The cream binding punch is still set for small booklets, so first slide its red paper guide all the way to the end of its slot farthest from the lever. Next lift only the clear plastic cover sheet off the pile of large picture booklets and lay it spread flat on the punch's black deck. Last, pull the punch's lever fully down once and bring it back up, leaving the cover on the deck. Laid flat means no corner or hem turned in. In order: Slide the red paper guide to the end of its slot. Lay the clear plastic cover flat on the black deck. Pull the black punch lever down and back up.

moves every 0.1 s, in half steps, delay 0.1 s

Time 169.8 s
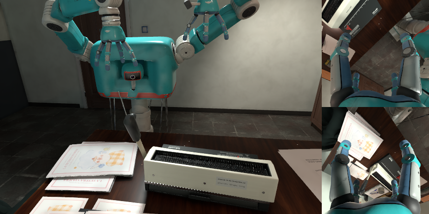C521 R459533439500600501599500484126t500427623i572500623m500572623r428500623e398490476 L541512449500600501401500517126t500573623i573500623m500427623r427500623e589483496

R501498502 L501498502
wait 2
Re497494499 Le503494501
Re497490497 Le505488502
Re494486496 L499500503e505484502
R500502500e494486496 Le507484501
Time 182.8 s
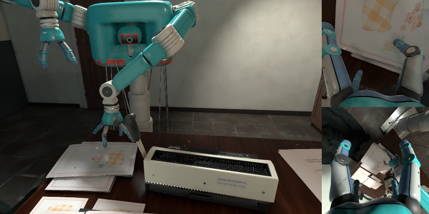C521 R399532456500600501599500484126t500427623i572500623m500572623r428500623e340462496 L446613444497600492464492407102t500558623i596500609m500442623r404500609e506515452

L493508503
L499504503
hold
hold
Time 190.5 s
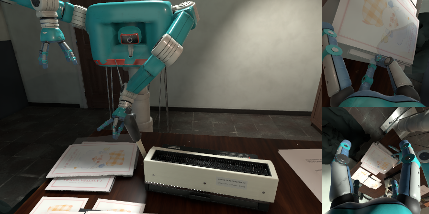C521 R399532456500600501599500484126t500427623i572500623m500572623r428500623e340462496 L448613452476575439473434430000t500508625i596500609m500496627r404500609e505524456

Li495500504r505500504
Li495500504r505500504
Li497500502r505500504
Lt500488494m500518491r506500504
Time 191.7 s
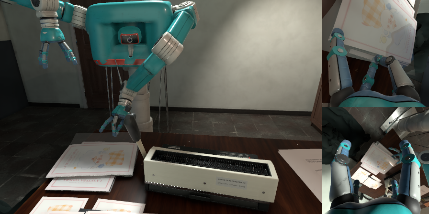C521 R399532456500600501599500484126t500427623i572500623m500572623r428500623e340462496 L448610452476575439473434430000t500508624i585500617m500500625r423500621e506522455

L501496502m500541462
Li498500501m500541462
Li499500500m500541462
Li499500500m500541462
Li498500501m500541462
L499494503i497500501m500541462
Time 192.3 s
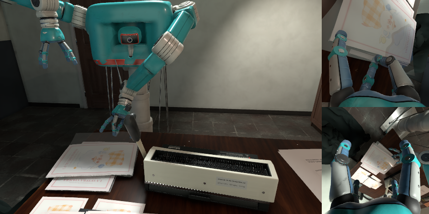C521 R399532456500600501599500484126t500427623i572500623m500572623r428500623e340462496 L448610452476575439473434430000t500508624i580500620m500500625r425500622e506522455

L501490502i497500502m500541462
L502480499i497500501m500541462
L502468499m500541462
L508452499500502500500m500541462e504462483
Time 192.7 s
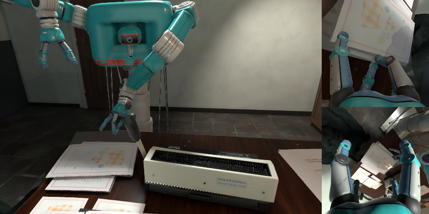C521 R399532456500600501599500484126t500427623i572500623m500572623r428500623e340463496 L448607451475575439473434430000t500508624i576500622m500500625r425500622e506520454

L516438496500506500500m500541462e512448478
L524426490498510501500m500541462e525434472
L531416487500512500500m500541462
L538410487500512500500m500541462
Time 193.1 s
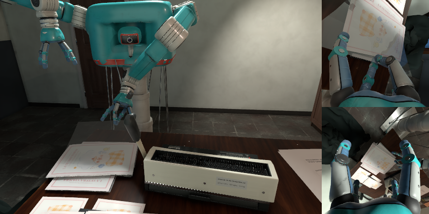C521 R399532456500600501599500484126t500427623i572500623m500572623r428500623e340463496 L452593450472575440469434432000t500508624i576500622m500500625r425500622e509509449

L541408485499514498500t500471478m500541462e552408479
L544410482499516498500m500541462e557404485
L546412481500516500500m500541462e567408494
L553422482500512500500m500541462e578420500
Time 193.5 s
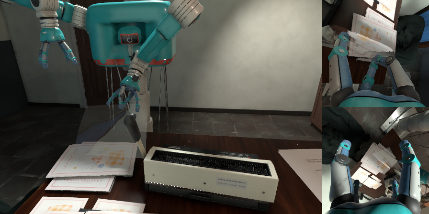C521 R399532456500600501599500484126t500427623i572500623m500572623r428500623e340462496 L460574446466575444462434435000t500508624i576500622m500500625r425500622e521490444

L561436481500510500500m500541462e581426508
L573454478500508500500m500541462
L583472476m500541462e623484520
L593486473498502501500m500541462e647518532
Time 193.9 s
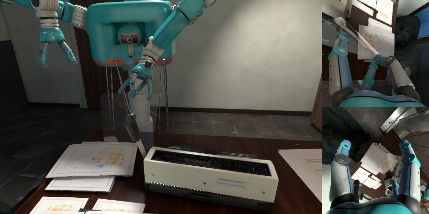C521 R399532456500600501599500484126t500427623i572500623m500572623r428500623e340462496 L474562442463575446457434438000t500508624i576500622m500500625r425500622e539474445

L598492470m500541462e650528548
L601496471m500541462e646526565
L601496471499500503500m500541462e632518579
L601496471m500541462e617512588
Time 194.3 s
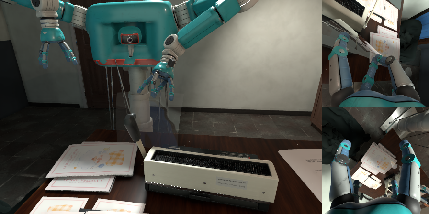C521 R399532456500600501599500484126t500427623i572500623m500572623r428500623e340463496 L496561435462576446457434438000t500508624i576500622m500500625r425500622e571478455

L602498469498500501500m500541462e598510591
L602498469m500541462e581504590
L601498471m500541462e563498584
L597500473498500501500m500541462e548498575
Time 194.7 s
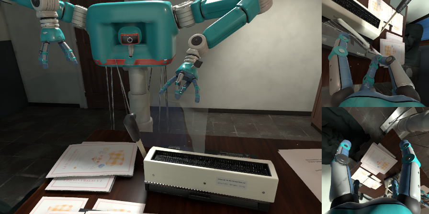C521 R399532456500600501599500484126t500427623i572500623m500572623r428500623e340463496 L518561428462575446457434438000t500508624i576500622m500500625r425500622e593480474

L590506476m500541462e533494558
L577516483m500541462e521500541
L563526489m500541462e517512530
L546538501m500541462e511524517
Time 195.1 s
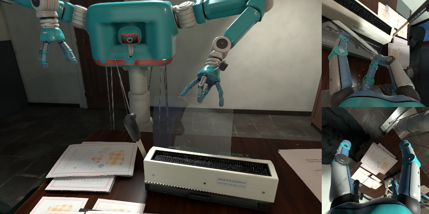C521 R399532456500600501599500484126t500427623i572500623m500572623r428500623e340462496 L537564424462575446457434438000t500508624i576500622m500500625r425500622e601479487

L530550509m500541462e512540512
L518558518m500541462e512552512
L515562522m500541462e510558513
Re500500500 L513560525m500541462e510558520
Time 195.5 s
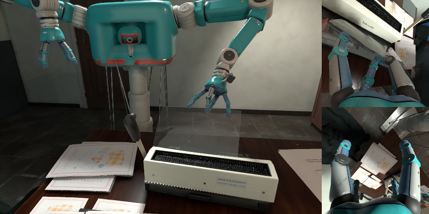C521 R399532456500600501599500484126t500427623i572500623m500572623r428500623e340462496 L543576426462575446457434438000t500508624i576500622m500500625r425500622e604487491

L514558529m500541462e510562530
L513556531m500541462e512566538
L514554533498500501500m500541462e510566546
L515550535498498501500m500541462e507562549
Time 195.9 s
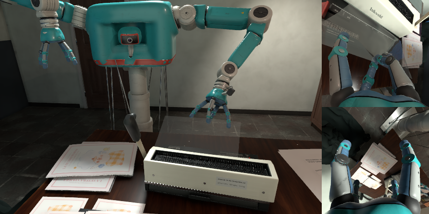C521 R399532456500600500599500484126t500427623i572500623m500572623r428500623e340463496 L546589432462575447457434438000t500508624i576500622m500500625r425500622e606500497

L513546538m500541462e505554550
L512540534m500541462e503544544
L510534530m500541462e501538539
L507524523m500541462
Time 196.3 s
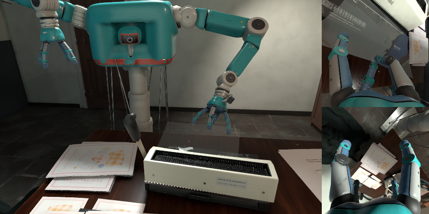C521 R399532456500600500599500484126t500427623i572500623m500572623r428500623e340462496 L549599439462575446457434438000t500508624i576500622m500500625r425500622e608511507

L504516516m500541462
L501506508m500541462
Lm500541462
L500498500m500541462
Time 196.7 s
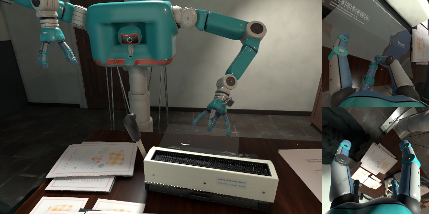C521 R399532456500600500599500484126t500427623i572500623m500572623r428500623e341462496 L550603442462575446457434438000t500508624i576500622m500500625r425500622e608515511

Lm500541462
Lm500541462
Lm500541462
Lm500541462
L502498499498498501500m500541462
L507500497498496501500m500541462e499512513
L513500495500492500500m500541462e499514518
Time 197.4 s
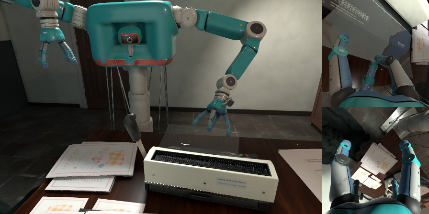C521 R399532456500600500599500484126t500427623i572500623m500572623r428500623e340462496 L550603442462575446458434438000t500508624i576500622m500500625r425500622e607516511

L518500491499490498500m500541462
L516502491499492498500m500541462
L510500494500494500500m500541462
Lm500541462
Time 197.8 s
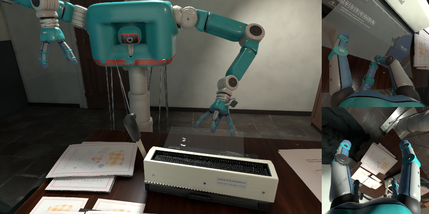C521 R399532456500600500599500484126t500427623i572500623m500572623r428500623e340462496 L553604440466575444461434436000t500508624i576500622m500500625r425500622e607518514

Lm500541462
L501498502m500541462
Lm500541462
Lm500541462
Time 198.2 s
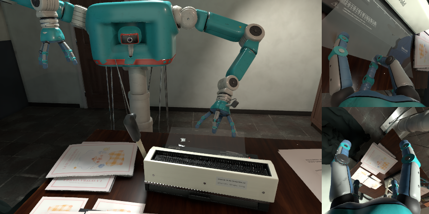C521 R399532456500600500599500484126t500427623i572500623m500572623r428500623e341462496 L553604440467575443462434435000t500508624i576500622m500500625r425500622e607518514

Lm500541462
L499498498m500541462
L500498494m500541462e497510503
L497498488m500541462
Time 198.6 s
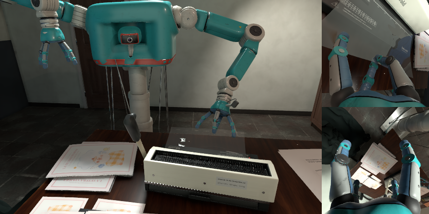C521 R399532456500600500599500484126t500427623i572500623m500572623r428500623e341462496 L553604439467575443462434435000t500508624i576500622m500500625r425500622e607518514

L498498484500498500500m500541462
L496500480m500541462
L494504481m500541462e492518490
L495508483m500541462e491522495
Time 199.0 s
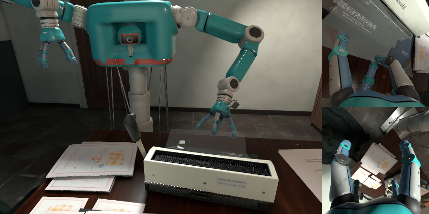C521 R399532456500600500599500484126t500427623i572500623m500572623r428500623e341462496 L553604436467575443462434435000t500508624i576500622m500500625r425500622e606520512

L497510488m500541462
L499512492m500541462
L499514498m500541462
L500514500t500475481i502500499m500535470r498500499e491524510
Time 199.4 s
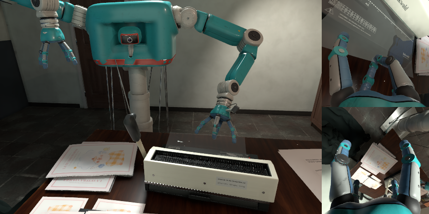C521 R399532456500600500599500484126t500427623i572500623m500572623r428500623e340462496 L552607433467575443462434435000t500508624i576500622m500500625r425500622e604524511

L502514504499500498500t500492492i509500495m500517486r491500495e493522514
L502512504t500513499i514500492m500493496r485500492e494518511
L502510504t500518499i516500490m500473499r484500490
L501508502t500523501i514500491m500469498r487500491
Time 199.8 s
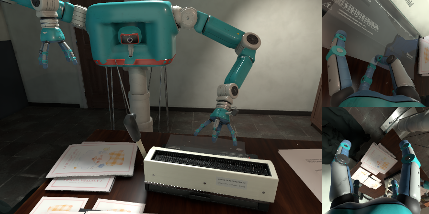C521 R399532456500600500599500484126t500427623i572500623m500572623r428500623e340462496 L552610433467576443462435435000t500509622i583500618m500498625r417500618e603528513

L501504502t500515501i508500494m500473499r495500495
L500500500498500501500t500505500m500488499r495500495e495512509
Li501500499m500497500r497500497e497510508
Lt500498500i502500498m500501501
